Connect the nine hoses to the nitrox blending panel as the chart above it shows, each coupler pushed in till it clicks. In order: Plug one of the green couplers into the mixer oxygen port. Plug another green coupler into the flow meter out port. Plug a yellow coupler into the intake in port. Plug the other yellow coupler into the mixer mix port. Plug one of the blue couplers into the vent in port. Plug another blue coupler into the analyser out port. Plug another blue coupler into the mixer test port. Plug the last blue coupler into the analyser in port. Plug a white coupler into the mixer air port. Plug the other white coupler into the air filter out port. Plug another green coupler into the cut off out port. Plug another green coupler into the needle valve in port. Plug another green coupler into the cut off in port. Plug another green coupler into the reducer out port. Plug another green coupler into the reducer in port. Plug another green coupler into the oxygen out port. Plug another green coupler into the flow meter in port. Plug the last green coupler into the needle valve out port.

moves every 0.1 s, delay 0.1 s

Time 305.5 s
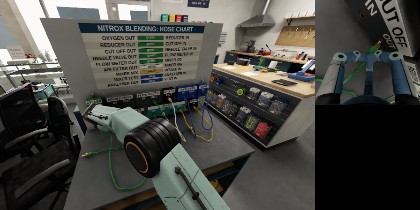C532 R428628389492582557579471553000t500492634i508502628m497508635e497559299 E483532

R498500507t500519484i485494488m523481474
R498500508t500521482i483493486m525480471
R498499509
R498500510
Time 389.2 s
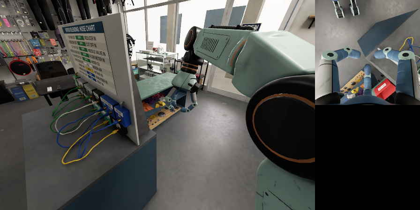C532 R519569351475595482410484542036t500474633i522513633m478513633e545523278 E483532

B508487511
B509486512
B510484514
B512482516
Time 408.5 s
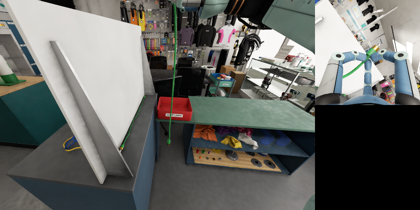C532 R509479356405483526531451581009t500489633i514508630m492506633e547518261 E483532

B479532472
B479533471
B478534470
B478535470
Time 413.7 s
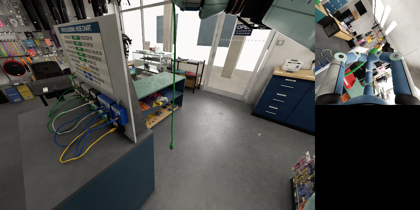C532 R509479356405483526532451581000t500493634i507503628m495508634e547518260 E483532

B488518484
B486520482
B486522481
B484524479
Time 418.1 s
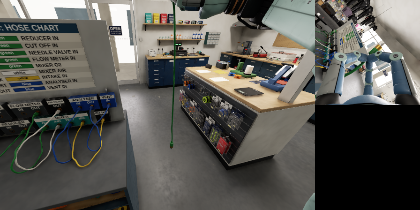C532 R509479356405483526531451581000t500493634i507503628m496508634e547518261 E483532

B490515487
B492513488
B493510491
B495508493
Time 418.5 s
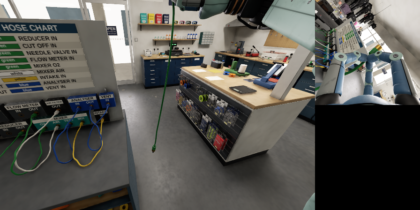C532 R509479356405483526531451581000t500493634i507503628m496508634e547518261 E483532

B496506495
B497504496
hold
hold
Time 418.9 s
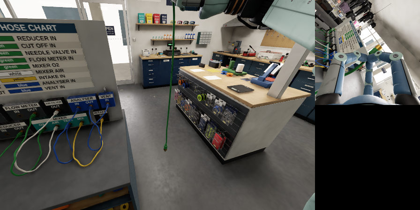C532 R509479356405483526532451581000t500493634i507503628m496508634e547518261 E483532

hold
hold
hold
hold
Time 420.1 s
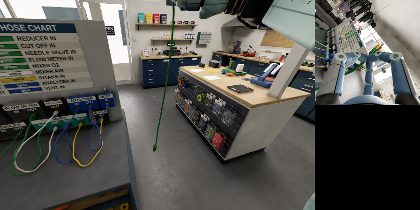C532 R509479356405483526532451581000t500493634i507503628m495508634e547518261 E483532

hold
hold
hold
hold
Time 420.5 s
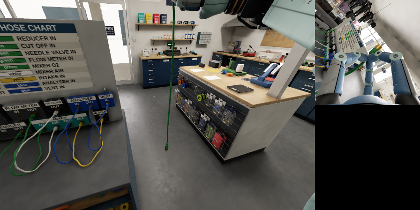C532 R509479356405483526532451581000t500493634i507503628m496508634e547518261 E483532

hold
B500502500
B500504500
B500505500
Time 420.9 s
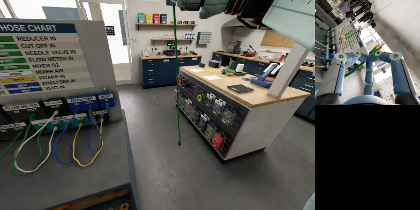C532 R509479356405483526532451581000t500493634i507503628m496508634e547518261 E483532

B501507500
Rt500520482m524481472 B501508500
B500510500
B500512499
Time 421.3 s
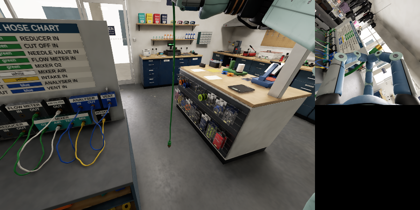C532 R509479356405483526532451581000t500493634i507503628m496508634e548518261 E483532

B501513499
Ri484492486 B501515500
B501517500
B501518499
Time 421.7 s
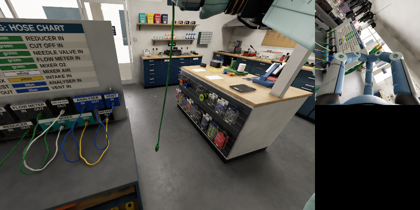C532 R509479356405483526532451581000t500493634i507503628m496508634e547518260 E483532

B501519499
B501520500
B501522500
B501524499
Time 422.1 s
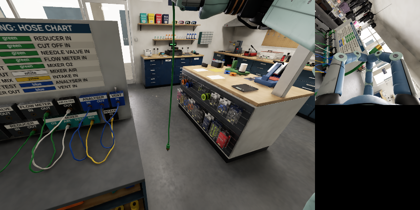C532 R509479356405483526532451581000t500493634i507503628m496508634e547518261 E483532

B501525499
B501526499
B501528499
B501529499
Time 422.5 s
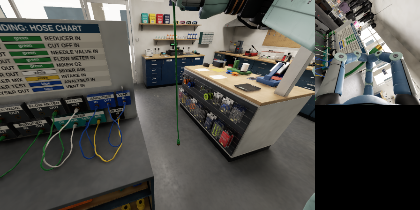C532 R509479356405483526532451581000t500493634i507503628m496508634e548518261 E483532

B502530500
B502531500
B502532499
B501533499
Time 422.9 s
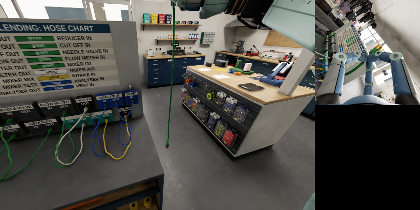C532 R509479356405483526531451581000t500493634i507503628m496508634e547518261 E483532

B501534499
B502535499
B502535499
B502536499
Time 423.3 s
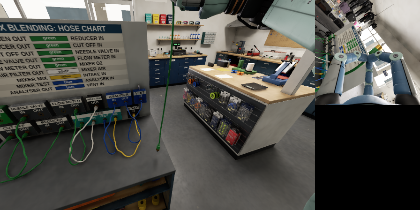C532 R509479356405483526532451581000t500493634i507503628m496508634e549518261 E483532

B502537499
B502539499
B502539499
B502539499
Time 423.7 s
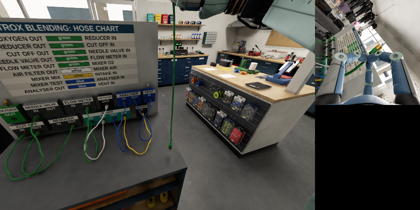C532 R509479356405483526531451581000t500493634i507503628m496508634e547518261 E483532

B502540499
B502540499
B502541499
B502541499
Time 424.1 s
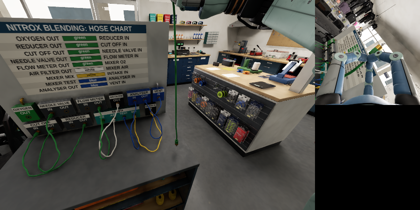C532 R509479356405483526532451581000t500493634i507503628m496508634e547518261 E483532

B502540499
B502540499
B502541498
B502541498
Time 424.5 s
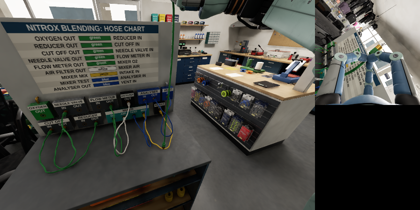C532 R509479356405483526532451581000t500493634i507503628m496508634e547518261 E483532

B502541499
B502542499
B502542499
B502541499
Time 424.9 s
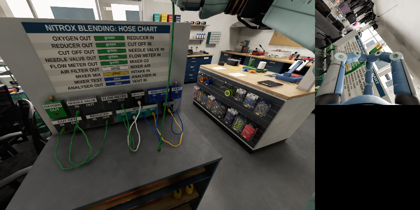C532 R509479356405483526532451581000t500493634i507503628m496508634e549518261 E483532

B502540499
B502540499
B502540499
B502539499
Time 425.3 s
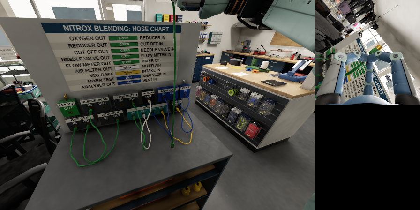C532 R509479356405483526531451581000t500493634i507503628m496508634e547518261 E483532

B502538499
B501538499
B501537499
B502536499
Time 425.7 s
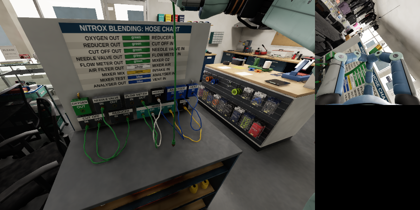C532 R509479356405483526531451581000t500493634i507503628m496508634e547518261 E483532

B502536499
B502535499
B502533499
B502533499
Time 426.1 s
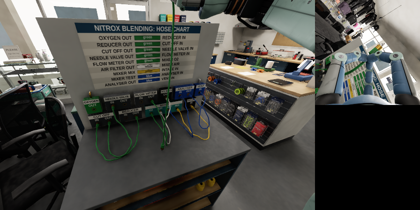C532 R509479356405483526531451581000t500493634i507503628m496508634e549518261 E483532

B501532499
B501531499
B501530499
B502529500
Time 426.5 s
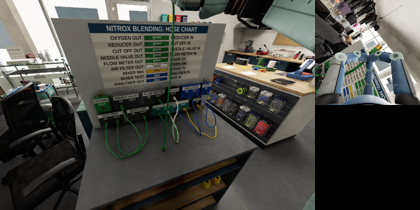C532 R509479356405483526532451581000t500493634i507503628m496508634e547518261 E483532

B502527500
B501526499
B501524499
B501523499
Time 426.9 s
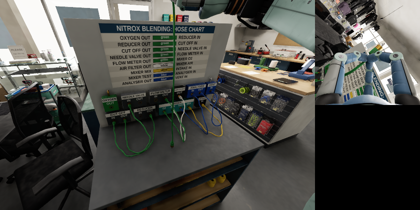C532 R509479356405483526531451581000t500493634i507503628m496508634e547518261 E483532

B501522499
B501521500
B501519500
B501518500
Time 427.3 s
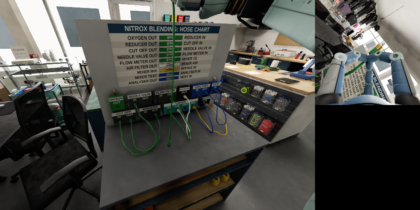C532 R509479356405483526532451581000t500493634i507503628m496508634e547518261 E483532

B501516499
B501515499
B500513500
B500511500
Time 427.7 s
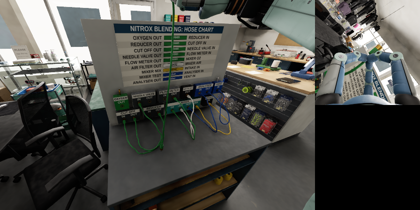C532 R509479356405483526532451581000t500493634i507503628m496508634e547518261 E483532

B500509500
B501508500
B501507500
B500505499
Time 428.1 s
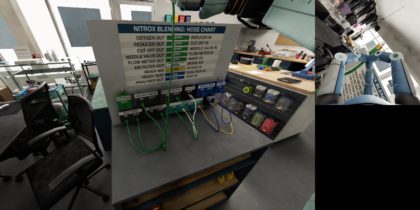C532 R509479356405483526532451581000t500493634i507503628m496508634e547518261 E483532

B500503499
hold
hold
hold
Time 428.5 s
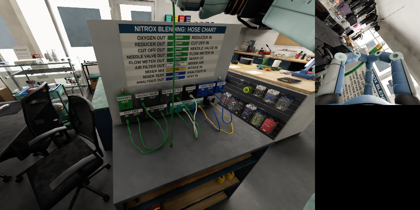C532 R509479356405483526532451581000t500493634i507503628m496508634e547518261 E483532

hold
hold
hold
hold
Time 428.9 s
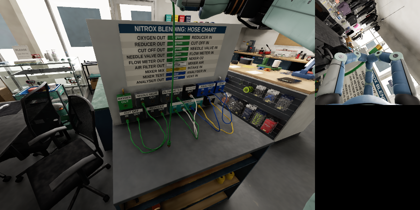C532 R509479356405483526532451581000t500493634i507503628m496508634e547518261 E483532

hold
hold
hold
hold
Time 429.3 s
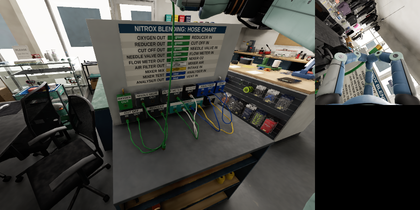C532 R509479356405483526532451581000t500493634i507503628m495508634e547518261 E483532

hold
hold
hold
hold
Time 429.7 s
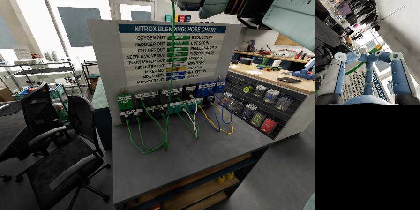C532 R509479356405483526532451581000t500493634i507503628m495508634e547518261 E483532

hold
hold
hold
hold
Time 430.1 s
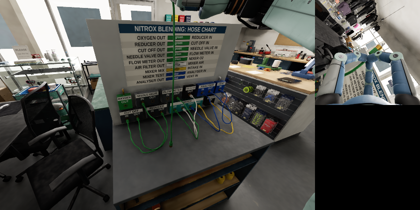C532 R509479356405483526532451581000t500493634i507503628m495508634e547518261 E483532

hold
hold
hold
hold
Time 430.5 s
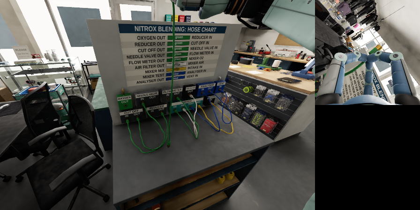C532 R509479356405483526532451581000t500493634i507503628m495508634e547518261 E483532

hold
hold
hold
hold
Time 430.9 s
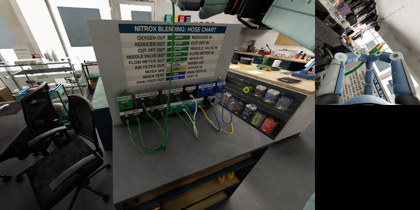C532 R509479356405483526532451581000t500493634i507503628m496508634e547518261 E483532

hold
hold
hold
hold
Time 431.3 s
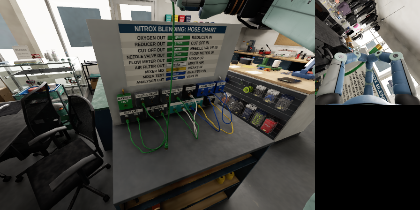C532 R509479356405483526532451581000t500493634i507503628m496508634e547518261 E483532

hold
hold
hold
hold
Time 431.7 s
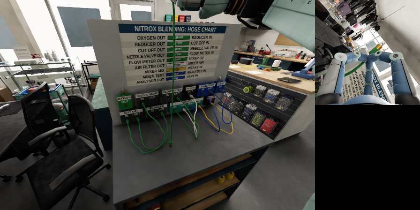C532 R509479356405483526532451581000t500493634i507503628m496508634e547518261 E483532

hold
hold
hold
hold
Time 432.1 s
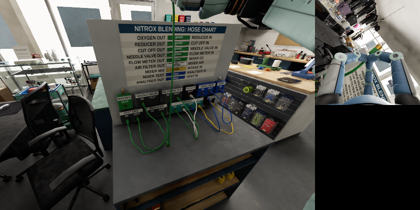C532 R509479356405483526532451581000t500493634i507503628m496508634e547518261 E483532

hold
hold
hold
hold
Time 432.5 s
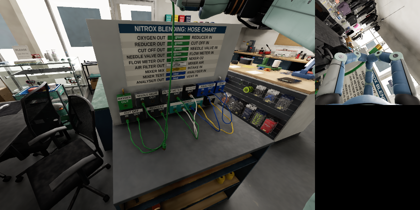C532 R509479356405483526532451581000t500493634i507503628m496508634e547518261 E483532

hold
hold
hold
hold
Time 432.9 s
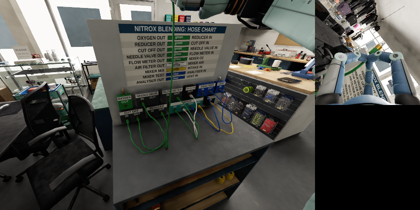C532 R509479356405483526532451581000t500493634i507503628m496508634e547518261 E483532

hold
hold
hold
hold
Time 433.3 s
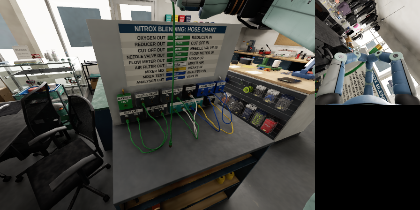C532 R509479356405483526532451581000t500493634i507503628m496508634e547518261 E483532

R496500496
R491500492
R486499487
R483500485500499500500
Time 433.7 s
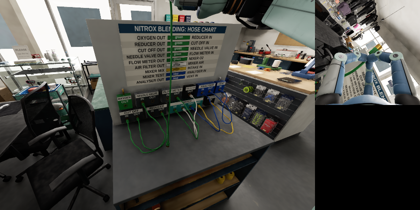C532 R506479354405483526532451581000t500493634i507503628m496508634e546518259 E483532

R481500483
R479500482500499500500
R478499480
R478499480500499499500
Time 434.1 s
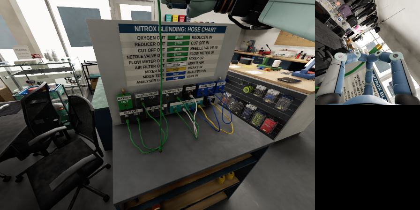C532 R496479346405482525531451581000t500493634i507503628m496508634e545516248 E483532

R479500480500499499500
R480500482500499500500
R482499484
R485499486
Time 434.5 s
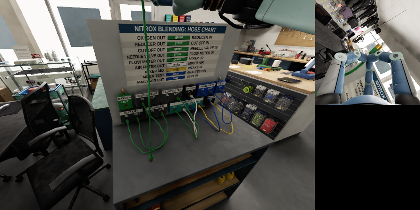C532 R488479339405482524530451582000t500493634i507503628m496508634e546516242 E483532

R490500490
R494501494500499499500
R499504498499500496500
R504508501498501493500
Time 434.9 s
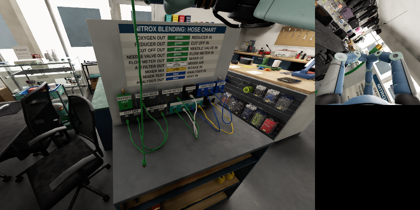C532 R484479335404483523529451582000t500493634i507503628m496508634e547516238 E483532

R508512502496502489500
R510515503495503486500
R512518505495503483500
R513520505495503482500
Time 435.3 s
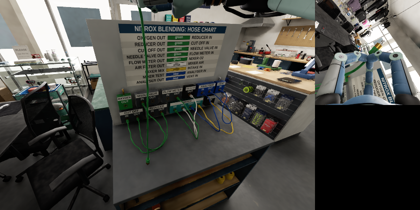C532 R488485336404501527523451584000t500493634i507503628m497508634e546516238 E483532

R514521505494504482500
R514521504494506482500
R515521504494507483500
R516522504493508484500t500520483m523480472
